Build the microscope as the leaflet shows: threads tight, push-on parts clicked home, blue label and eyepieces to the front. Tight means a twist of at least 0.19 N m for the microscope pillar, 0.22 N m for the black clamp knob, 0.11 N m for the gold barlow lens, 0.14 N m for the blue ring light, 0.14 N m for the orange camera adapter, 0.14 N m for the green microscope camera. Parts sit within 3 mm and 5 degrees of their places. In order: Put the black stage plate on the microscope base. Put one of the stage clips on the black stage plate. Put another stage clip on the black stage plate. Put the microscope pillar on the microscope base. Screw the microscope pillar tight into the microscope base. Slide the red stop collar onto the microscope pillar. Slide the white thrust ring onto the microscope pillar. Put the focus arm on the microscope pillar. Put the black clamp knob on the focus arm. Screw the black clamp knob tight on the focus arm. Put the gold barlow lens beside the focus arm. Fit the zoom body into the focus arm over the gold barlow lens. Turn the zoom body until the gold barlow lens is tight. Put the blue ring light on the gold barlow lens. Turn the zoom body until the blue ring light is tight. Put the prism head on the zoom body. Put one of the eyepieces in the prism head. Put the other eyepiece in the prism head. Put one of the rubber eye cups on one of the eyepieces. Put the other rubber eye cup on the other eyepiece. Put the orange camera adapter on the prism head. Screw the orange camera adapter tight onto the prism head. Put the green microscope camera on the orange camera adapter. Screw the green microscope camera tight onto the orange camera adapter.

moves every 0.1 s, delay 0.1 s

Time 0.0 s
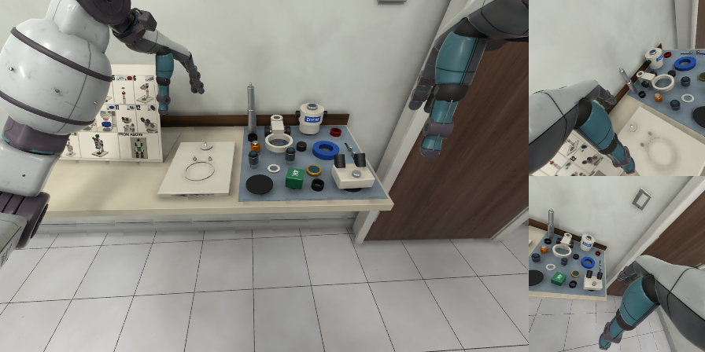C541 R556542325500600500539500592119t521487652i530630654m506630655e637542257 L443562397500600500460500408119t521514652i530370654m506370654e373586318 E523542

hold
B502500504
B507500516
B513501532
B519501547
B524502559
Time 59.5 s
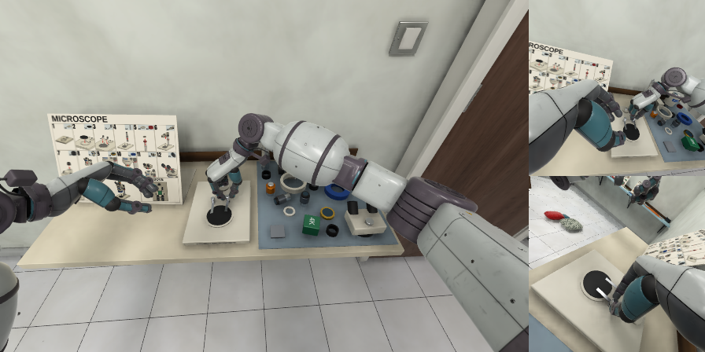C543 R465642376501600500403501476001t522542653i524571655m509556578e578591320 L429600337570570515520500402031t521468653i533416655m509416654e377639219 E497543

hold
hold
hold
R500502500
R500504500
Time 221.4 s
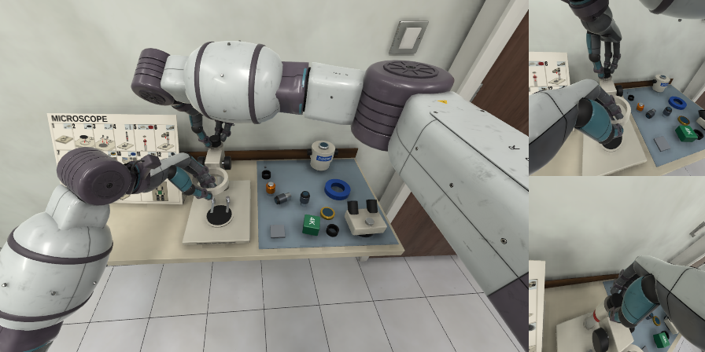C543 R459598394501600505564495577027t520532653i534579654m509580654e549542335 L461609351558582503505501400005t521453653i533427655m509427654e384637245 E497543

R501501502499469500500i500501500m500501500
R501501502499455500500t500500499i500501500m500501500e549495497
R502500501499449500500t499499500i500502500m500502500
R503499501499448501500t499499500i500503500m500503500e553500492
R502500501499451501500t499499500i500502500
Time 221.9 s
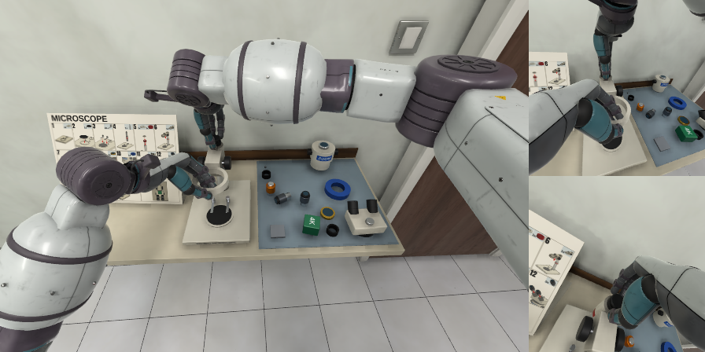C543 R459598394501600503499497600033t520528653i534581655m509582654e568540334 L460609351558582503505501400005t521453653i533427655m509427654e384637245 E497543

R501499501499455501500e535496492
R500500500499459501500
R500498501499463502500t501501500i500503500m500501500e516503496
R500501500498465502500t501502500
R501499501499466501500m500501501
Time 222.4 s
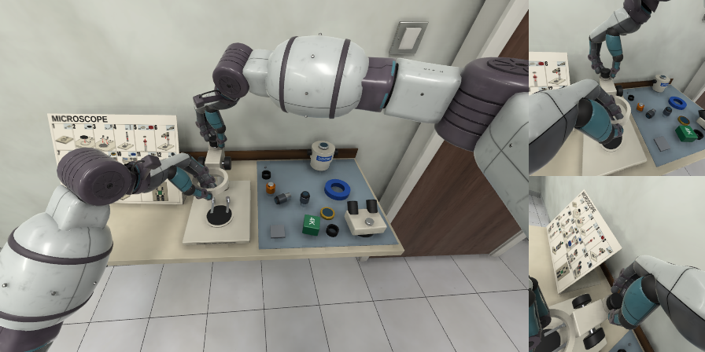C543 R459599394499600501429499571036t520528653i534584655m509585654e583540330 L461609351558582503505501400005t521453653i533427655m509427654e384637245 E497543

R500500501499466501500
R499499500499466500500t501501500m500501500
R499500499499465500500
R499500499499463500500e472527505 Lt500486495i499509497
R499501500499460500500
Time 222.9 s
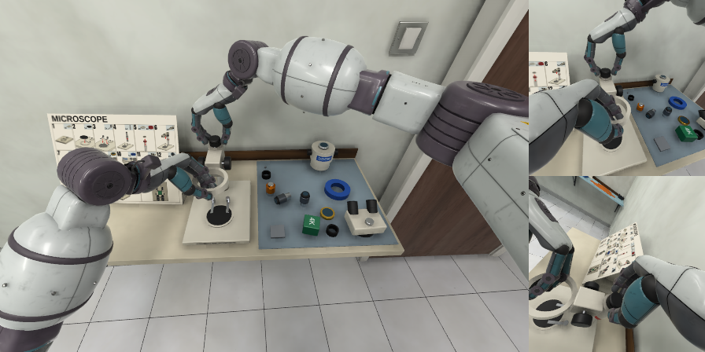C543 R459598394499600501401499514035t521530653i534585655m509586654e580549331 L461609351557582503505501400005t521453653i533427655m509427654e384637245 E497543

R499501500499457499500
R499499499500454499500
R499499498500466499500e456493505
R499499499500484499500
hold
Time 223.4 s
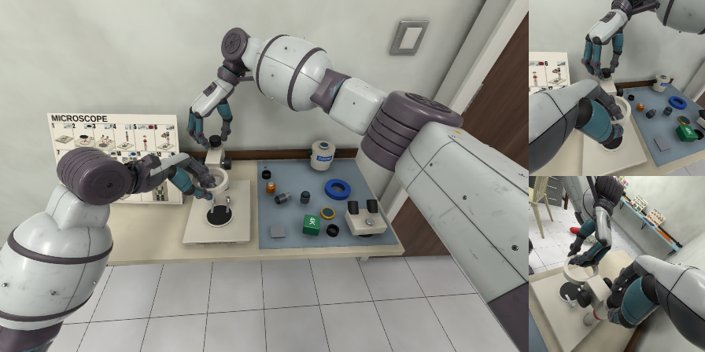C543 R459599394499600500414499449035t521530653i534586655m509586654e559554334 L461609351557582503505500400005t521453653i533427654m509427654e384637245 E497543

hold
R500500500
hold
hold
hold
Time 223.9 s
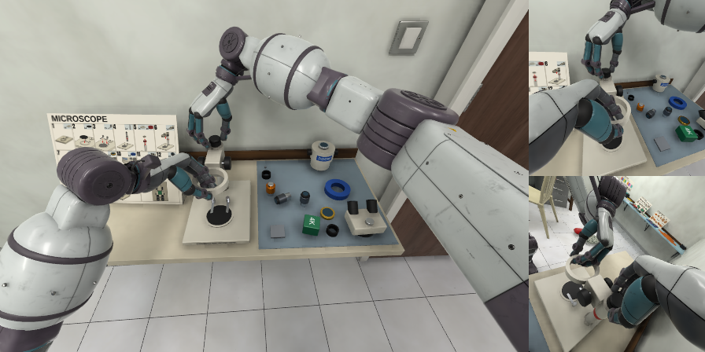C543 R459598394500600500415500447035t521530653i534586655m509586654e556553334 L461609351557582503505500400005t521453653i533427654m509427654e384637245 E497543

R500500500500501500500t500502500i500498500m500498500
R500500500500502500500t500505500i500495500m500496500 L501500500
R500500500500503500500 L502500500500499500500
R500500500500505500500t500499500i500495500m500496500 Lt500486495i499508497m500506498
R500500500500511500500i499500500m500496501 L501500499
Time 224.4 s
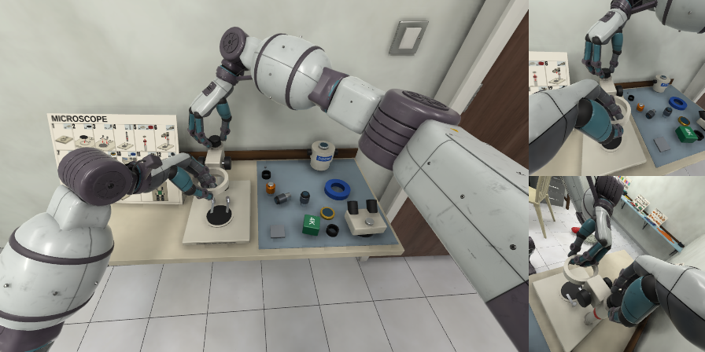C543 R459598394500600500413500450030t521532653i534582655m509582654e557553334 L461609351558582504506500400005t521453653i533427654m509427654e384637245 E497543

R500500500500519500500m500496500
R501500500500530500500t501504499i499498499m500500499e538496496 L501500500
R501499501500540501500t501511498i500494499m500498498e547484495
R501498501501541501500t502516497i499491498m499496498e543467495
R500499500501537501500t501517496i499490498m499494498e534455494
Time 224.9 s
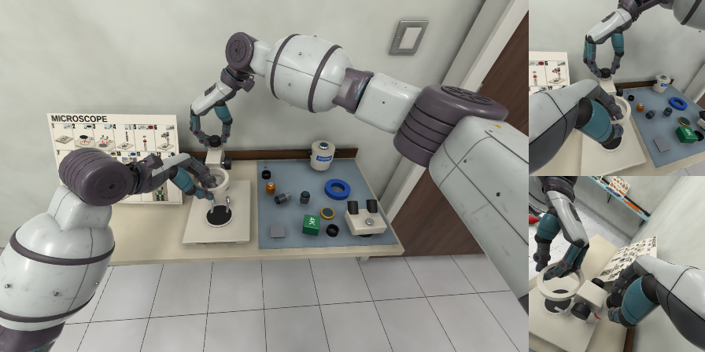C543 R459599394501600499400501500027t521532653i534581655m509580653e571551332 L461609351557582504506500400005t521453653i533427654m509427654e384637245 E497543

R500498501501535502500i498490497m500494498e525457494
R500498501501533502500t502516496i498490497
R500498501501532501500
R500498501501532500500e502481498
R500498501501533500500
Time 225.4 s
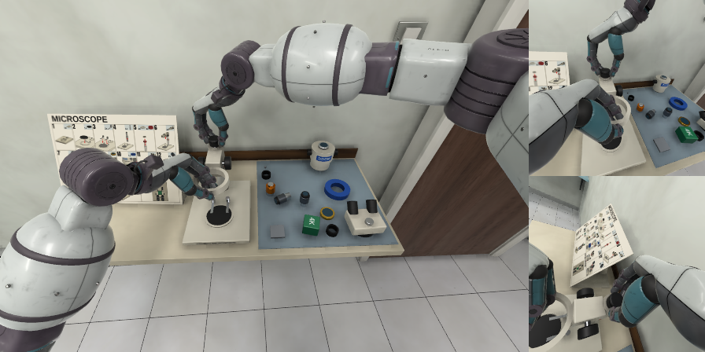C543 R459599394500600499419501559026t521533653i534580655m509578653e582531330 L461609351557582504506500400005t521453653i533427654m509427654e384637245 E497543

R500498501501534500500
R499498501501535500500e484484502
R499498501501539500500
R499498501501544499500e467488505
R499498501501548499500
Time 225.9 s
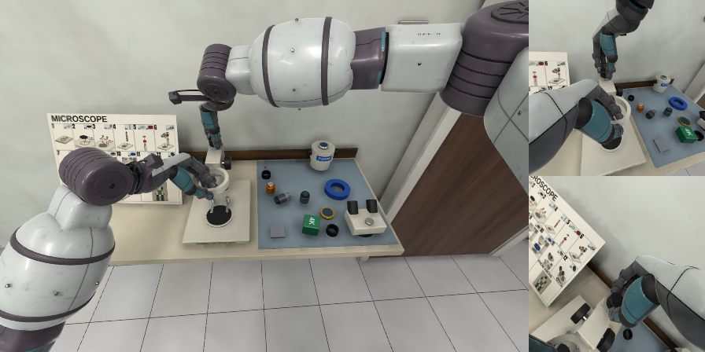C543 R459599394499600499474501596026t520532653i534580654m509578653e576524331 L461609351557582504506500400005t521453653i533427654m509427654e384637246 E497543

R499498501501550499500e449493506
R499498501501551499500
R498498500500550498500e442501503
R498498500500539498500
R498498500500520498500
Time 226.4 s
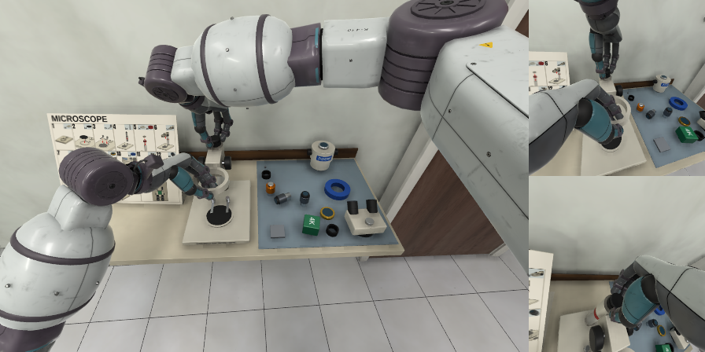C543 R459599394498600500559501580026t518532653i533579654m509578653e553523333 L461609351557582504506500400005t521453653i533427654m509427654e384637246 E497543

Rt507518496i499492498
hold
hold
R499498501
hold
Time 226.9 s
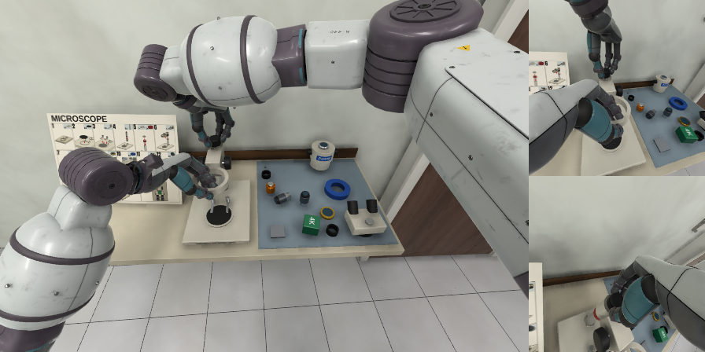C543 R459599394500600500567500574026t519533653i534579655m509578653e547524333 L461609351557582504506500400005t521453653i533427654m509427654e384637246 E497543

hold
R499498501500499500500t503509498i499495499m500497499
R499498501500496500500t499500500i500500501m500499500
R499498501499490499500t500499500i500501500m500501500
R499499501499483499500
R499499501499469500500t501500500i500501500m500501500e530494499
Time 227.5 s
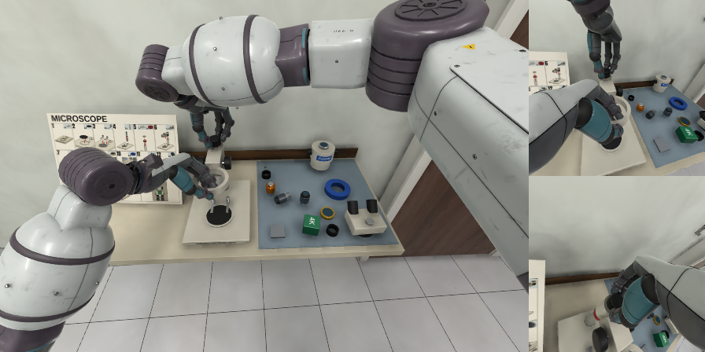C543 R459599394500600501562500578029t518530653i534580655m509579654e549523333 L461609351557582504506500400005t521453653i533427654m509427654e384637245 E497543

R500500500499456500500t501500500i500502500m500501500
R501500500500450501500t500498500i500503500m500503500e551499496
R502500500499449501500m500503499
R502499501499452501500t499499499m500502499e544506494
R501500501499456501500e534502494
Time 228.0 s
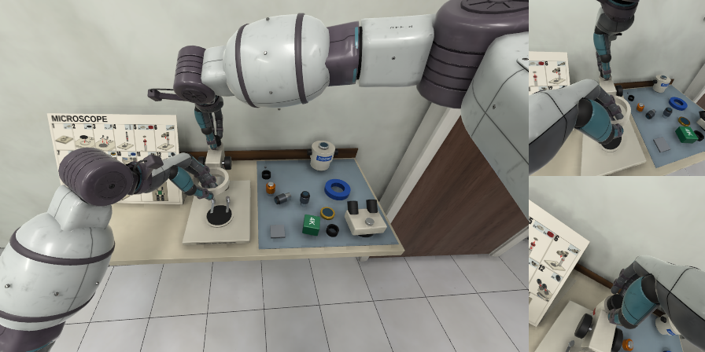C543 R459598394501600500490500599035t519527653i534583655m509583654e569522332 L461609351557582504506500400005t521453653i533427654m509427654e384637245 E497543

R501500500500460502500m500499500e526503495
R500500500499465502500t500501500
R500499500499468501500i500502500m500501501
R501501500499468501500t501502501
R501501500499468501500e505525501 Lt501487496i499507498m499507497
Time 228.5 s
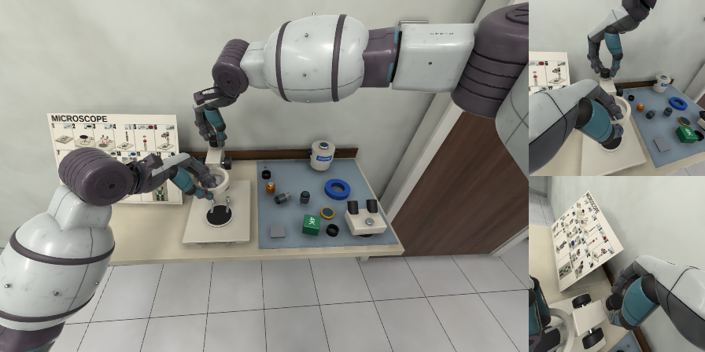C543 R459598394501600501427500568035t519528653i534584655m509583653e581526330 L461609351557582504506500400005t521453653i533427654m509427654e384637245 E497543

R500502500498468501500t502502500m500501500e499534502
R499501499498468501500e489547505
R499502499498465500500t501501500e480558504
R500502499499462500500e469547505
R500502499499459500500
